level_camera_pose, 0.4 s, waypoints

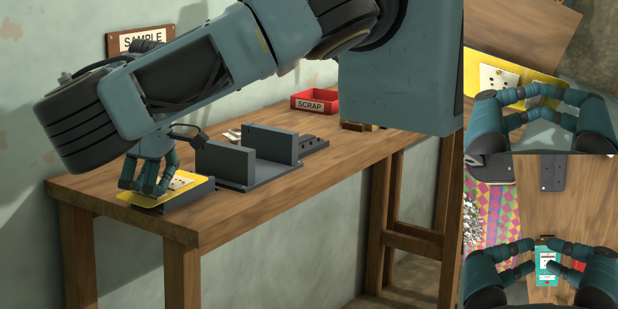R 264 290 1483, 0 100 0, -79 0 62, 14, tips 19 -15 109, 19 15 109, -19 15 109, -19 -15 110. L -131 408 1049, -7 99 10, -30 7 -95, 0, tips 19 6 108, 19 -6 109, -19 -5 108, -19 6 108. Base. Camera 434, 0 31 95, 100 0 0
R566573621500600500421500562014t500500500i500500500m500500500r500500500 L467602512493599510470507405000t500500500i500500500m500500500r500500500 B500500500

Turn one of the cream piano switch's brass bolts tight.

R566573621500600500421500562013 L468602512493599510470507405000t500490491i500516485m500514487r500486487
